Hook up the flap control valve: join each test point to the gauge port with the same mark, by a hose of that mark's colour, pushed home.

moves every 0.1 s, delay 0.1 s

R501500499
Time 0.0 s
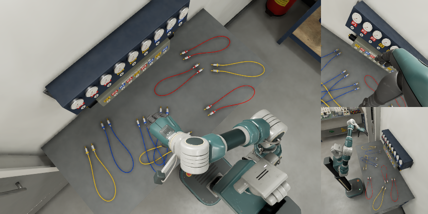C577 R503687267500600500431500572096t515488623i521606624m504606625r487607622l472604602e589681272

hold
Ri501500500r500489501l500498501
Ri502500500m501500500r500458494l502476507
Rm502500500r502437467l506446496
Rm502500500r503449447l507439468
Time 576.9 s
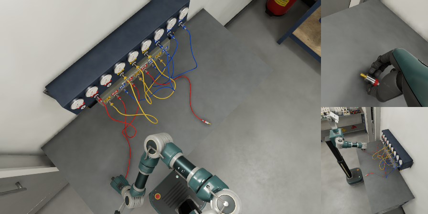C577 R446827211491599494422497562023t514528624i523566626m506566625r490540566l478539560e502737262

Rt501504500
Ri500496500m500495500
Rt501504500i500497500m500496500
Ri500496500m500496500
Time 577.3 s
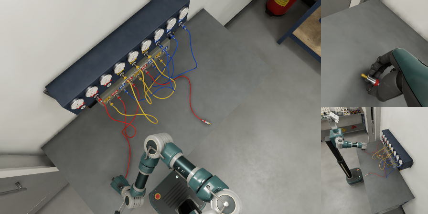C577 R446827211491599493422497562016t514529624i523560625m506560625r490540566l478539560e502737262

Rt501505500i500496500m500496500
Rt502500500i500496500m500495500
Rt502506499i500499499m500498499
Rt503517495i499494497m499494497r500500498l501500498
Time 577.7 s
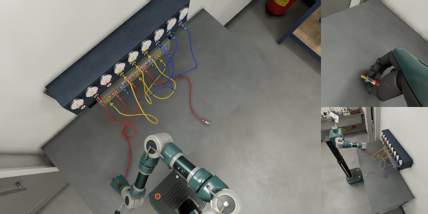C577 R445827211491599494422497562013t513528624i524556625m507557625r490540566l478539560e502736262

Rt504528490i498490495m499490494r500500497
R500508501501500501500t504530489i498489495m499489494r500500497l501501497
R500506501r500500497
R500500501r500500497l501500497
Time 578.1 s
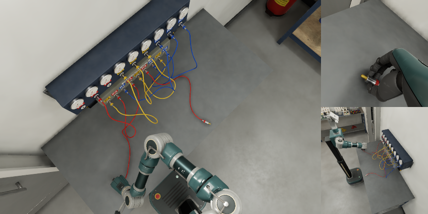C577 R446827211491599493422497562010t514531624i524555624m506556624r490540563l479540557e502737262

R500492502r500500497l500500498
R500479504t504527490r500500497l500500498
R500467507500501500500t504526490i497488495m499488494r500500497l500500498
R500457516499506498500
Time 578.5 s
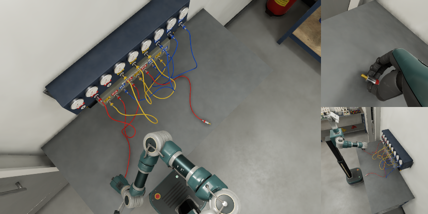C577 R445822213490599494422496562010t514532624i524556624m506557625r490540560l479540554e502734264

R499452525497512496500r500501498l500501498
R497450531494519494500
R497453533492525493500
R497458533490528493500r499501499l500501499
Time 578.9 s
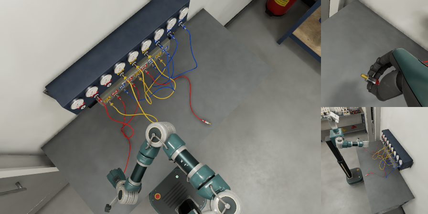C577 R445803223495599489435505576010t514532624i524556625m506557625r490541557l479541552e504722272

R498462531489529493500
R498465530488530494500
R498467529488530495500r500502499
R498469529488529496500
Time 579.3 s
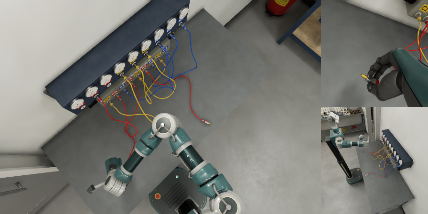C577 R444788236496597476472522593010t514532624i524556624m506557625r490541557l478542551e510715278

R499470528487529498500
R499470528487529500500
R499471529487529501500
R499470530488529502500
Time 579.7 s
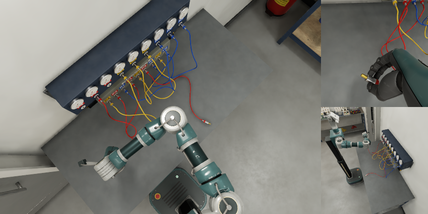C577 R443776247485591462511540591010t514532624i524556625m506557625r490543556l478542551e517712283

R499470531488530503500
R498469533488529504500
R497468535489529506500
R496466539490528507500
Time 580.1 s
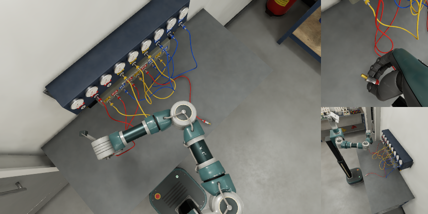C577 R441762262461582457545557568010t514532624i524556625m506557625r490543556l478542551e527709288

R495466541492525507500
R493470540494517505500
R490476536497509503500
R489485529499504501500
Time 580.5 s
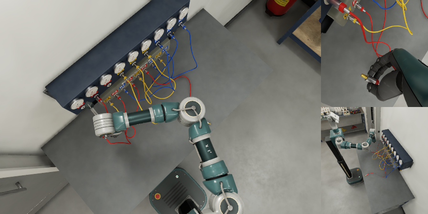C577 R438751277446575462556566550010t514532624i524556625m506557625r490543556l478542551e532706290

R489493521
R493498511
Rt503526490
hold
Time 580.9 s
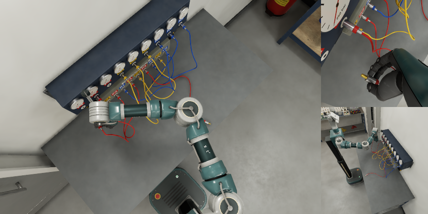C577 R434748286445574463557566549010t514532624i524556625m506557625r490543556l478542551e529704289

hold
R500500498
hold
R499501497
hold
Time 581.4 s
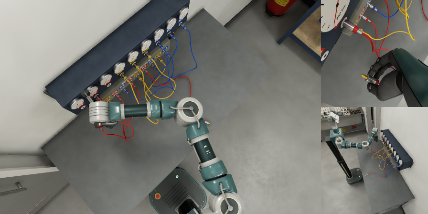C577 R435748286444574463557566549010t513532624i524556624m506557625r490543556l478542551e529704289

hold
hold
R500511496502499498500
R500525493504498496500
R499541489507497492500
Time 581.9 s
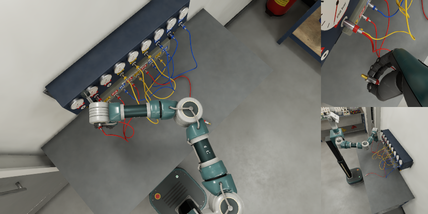C577 R434749285445575463557566550010t513532624i524556624m506557625r490543556l478542551e529705289

R498549487510496490500
R498552486512495488500
R498551486513495487500
R499548487514495487500
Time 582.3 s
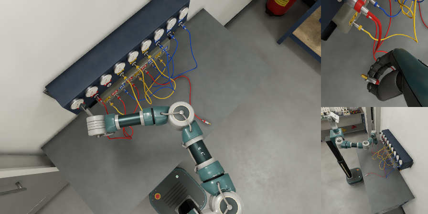C577 R434768281457585470561552560010t513532624i524556624m506557625r490543556l478542551e522710286

R499547487515495487500
R499547488515494488500
R498548488515494488500
R498551487515495489500
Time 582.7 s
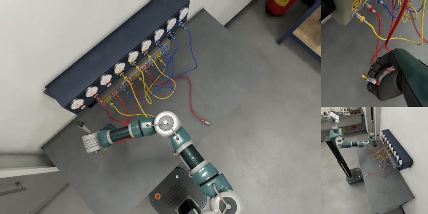C577 R434788277475596486563528572010t513532624i524556624m506557625r490543556l478542551e510716278

R498553487515495489500
R499554487513495491500e475537460
R499553488511496492500e483545456
R501545491507498495500e491542462
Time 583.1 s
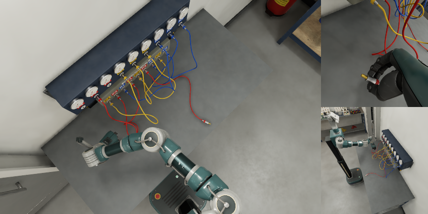C577 R434809273490599503560503580010t513532624i524556624m506557625r490543556l478542551e499728264

R502535494e497532471
R501522498e500520482
R501515498e500513487
R500507498
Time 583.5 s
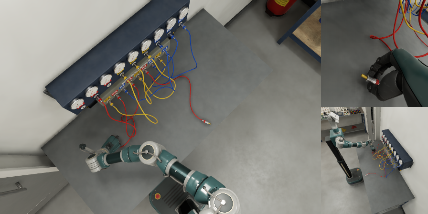C577 R434824271495599509558496581010t513532624i524556624m506557625r490543556l478542551e497741252

R501502499
hold
hold
hold
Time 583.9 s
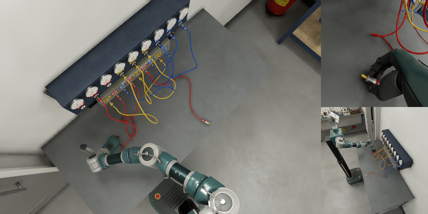C577 R434826271494599509558496581010t513532624i524556624m506557625r490543556l478542551e497743251

hold
R501498499
hold
hold
hold
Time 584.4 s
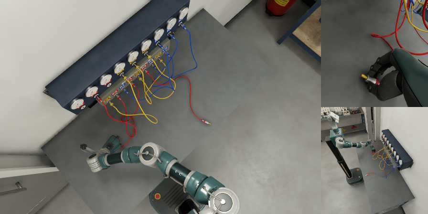C577 R434826271494599509558496581010t513532624i524556624m506557625r490543556l478542551e497742251

R501500499t501513496i499494498m500493497
Rt500501500i500499500m500499500
Rt500499500i500501500m500501500
R501499499t500499500i500502500m500501500
Rt500499499m500502499
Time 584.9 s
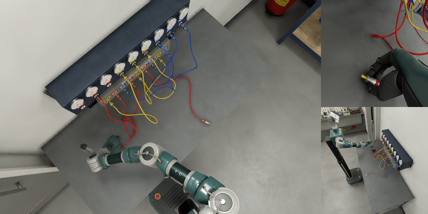C577 R434826271494599509558496581014t513530624i524558625m506559625r490543556l478542551e497742251

Rt500498500i500503500m500502500
Rt501494500i500508500m500508500r500499504l500499501
Ri500508500r500499503l501498505
Rt502497500i500507500m500506500r500498507l500499504
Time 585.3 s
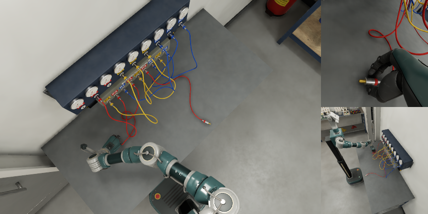C577 R435826271494599509558496581023t513526624i524563625m506564625r490542558l478541552e497742251

Rt501500500r500500504l500499503
R501496499r500501503l500500502
R501489499r500500502e504501505
R502482498t501502500i500501500m500499499r500498503l501499504e507499510
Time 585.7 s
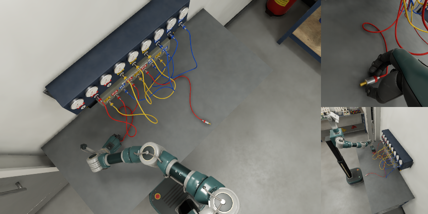C577 R435825271494599509558496581028t514525624i524568625m506568625r490542563l478540556e497742252

R504478496t501509499i499497500m500495499r500498501l501500502e508496514
R507476495t500500501i500500501m500501500r500499502l501500502
R510477493t501505499i500497500m500498500r500500501
R509482493t500496501i500501500m500503501
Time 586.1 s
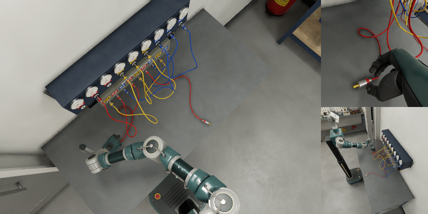C577 R436817270494599509558496581023t515529624i523567625m506566625r490540565l479539559e500741257

R506491495i500501500e502493507
hold
Rt500498500
hold
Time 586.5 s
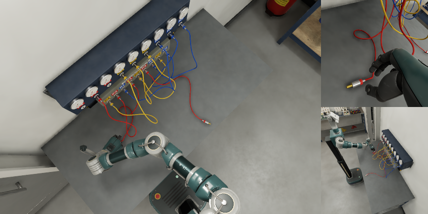C577 R438813269494599509558496581027t515526624i524568625m506568625r490540566l479539559e502738261

R500500498
hold
R500496498500498500500t500503500i500499500m500498500
R501489499500494500500t501512498i499494499m500494498r500500498l500500499
R501484501500488500500t500504499i500498499m500498499r499500500l500499500
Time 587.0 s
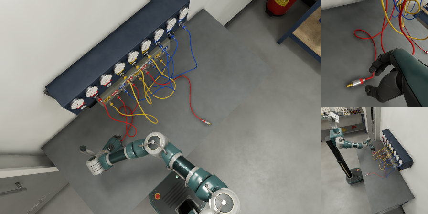C577 R438813269494599509557496582025t515527624i524568625m506567625r490540566l479539559e502738261

R502483502500480500500t500498500i501500500m501500500r500500501
R502488503500475500500i501502501m500502501r500500501l500500501
R502497505500474500500
R502507505500474500500
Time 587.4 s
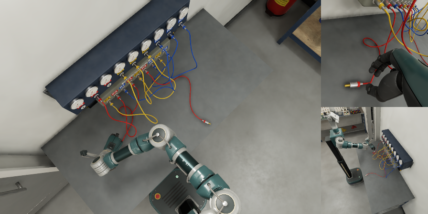C577 R439807270492599507532496595023t515528624i524566625m506566625r490540566l479539560e507733269

R502511504500474500500
R501513502500475500500
R501513501500478501500
R500513500500482501500
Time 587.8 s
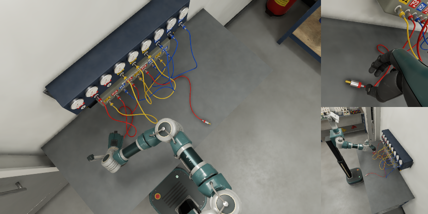C577 R439812272490599504497496600024t515527624i524566626m506566625r490540566l479539560e513731275

R500513499500488500500
R500511499500494500500
R500506498500498500500
hold
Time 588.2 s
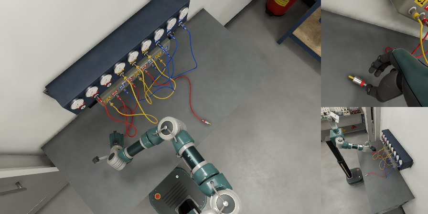C577 R439817272489599502482496598024t515527624i524566626m506566625r490540566l479539560e516731277

hold
hold
R495507499
R490514498
R489519498
